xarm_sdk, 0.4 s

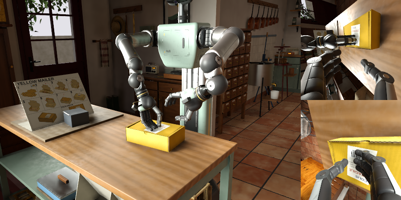R 564 199 100, -7 45 -89, 11 -88 -46, 12, tips 0 -16 145, 23 19 149, 0 14 147, -23 19 149. L 604 338 208, -7 -82 -57, 6 56 -82, 50, tips 0 35 145, 23 -33 147, 0 -33 147, -23 -33 146. Base. Camera 1407 922 510, -72 -65 -25, -66 75 -3
right.set_servo_cartesian([564.4, 198.6, 99.6, -152.7, 0.6, 7.7])
right.set_gripper_position(83)
right.move_thumb(0.0, -16.0, 144.7)
right.move_index(23.0, 18.7, 148.7)
right.move_middle(0.0, 14.0, 147.1)
right.move_ring(-23.0, 18.7, 148.5)
left.set_servo_cartesian([604.5, 337.7, 208.4, -124.5, 0.9, 174.8])
left.set_gripper_position(334)
left.move_thumb(0.0, 34.7, 145.2)
left.move_index(23.0, -32.7, 146.6)
left.move_middle(0.0, -32.6, 146.8)
left.move_ring(-23.0, -32.7, 146.4)
base.move(0.0, 0.0, 0.0)

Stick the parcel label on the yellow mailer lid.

right.set_servo_cartesian([519.0, 190.7, 106.5, -152.3, 0.4, 7.8])
right.move_thumb(0.0, -16.2, 144.7)
right.move_index(23.0, 15.6, 147.1)
right.move_middle(0.0, 14.0, 146.1)
right.move_ring(-23.0, 16.1, 147.4)
left.set_servo_cartesian([602.6, 335.6, 210.5, -124.5, 1.0, 174.8])
left.set_gripper_position(338)
left.move_thumb(0.0, 35.0, 145.2)
left.move_index(23.0, -32.8, 146.6)
left.move_middle(0.0, -32.7, 146.8)
left.move_ring(-23.0, -32.9, 146.3)
base.move(-0.1, 0.0, 0.0)
